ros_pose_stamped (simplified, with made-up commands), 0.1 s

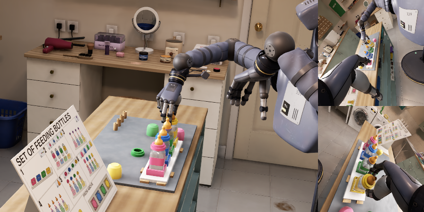R 424 -313 121, 1 0 -100, 66 75 0, 41, tips 9 18 124, 25 75 126, 6 74 125, -10 43 56, -22 42 51. L 371 200 342, 0 0 -100, -9 100 0, 96, tips 15 12 123, 21 -106 124, 4 -106 125, -13 -107 122, -28 -104 102. Camera 1022 1429 784, -29 -91 -32, -96 28 7
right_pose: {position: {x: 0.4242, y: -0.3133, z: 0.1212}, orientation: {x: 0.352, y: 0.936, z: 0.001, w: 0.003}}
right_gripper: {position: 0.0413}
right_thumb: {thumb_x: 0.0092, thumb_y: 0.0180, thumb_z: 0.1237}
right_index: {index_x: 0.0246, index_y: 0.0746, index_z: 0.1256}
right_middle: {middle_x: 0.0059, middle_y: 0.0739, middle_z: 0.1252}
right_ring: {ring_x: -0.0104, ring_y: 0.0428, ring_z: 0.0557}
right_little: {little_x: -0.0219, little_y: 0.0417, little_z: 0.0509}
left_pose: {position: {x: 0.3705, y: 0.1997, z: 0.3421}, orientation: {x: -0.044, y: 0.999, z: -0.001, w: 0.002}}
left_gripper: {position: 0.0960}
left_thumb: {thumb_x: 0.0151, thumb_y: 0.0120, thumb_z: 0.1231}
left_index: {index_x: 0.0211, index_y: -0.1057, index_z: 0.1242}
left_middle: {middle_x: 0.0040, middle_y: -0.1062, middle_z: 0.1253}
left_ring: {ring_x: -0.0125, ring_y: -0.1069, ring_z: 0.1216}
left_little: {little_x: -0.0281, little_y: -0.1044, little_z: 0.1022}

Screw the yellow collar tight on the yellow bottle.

right_pose: {position: {x: 0.4236, y: -0.3138, z: 0.1212}, orientation: {x: 0.425, y: 0.905, z: 0.001, w: 0.003}}
right_gripper: {position: 0.0247}
right_thumb: {thumb_x: 0.0232, thumb_y: 0.0379, thumb_z: 0.1197}
right_index: {index_x: 0.0220, index_y: 0.0634, index_z: 0.1235}
right_middle: {middle_x: 0.0060, middle_y: 0.0650, middle_z: 0.1223}
right_ring: {ring_x: -0.0107, ring_y: 0.0431, ring_z: 0.0553}
right_little: {little_x: -0.0214, little_y: 0.0413, little_z: 0.0507}
left_pose: {position: {x: 0.3705, y: 0.1998, z: 0.3421}, orientation: {x: -0.044, y: 0.999, z: -0.001, w: 0.002}}
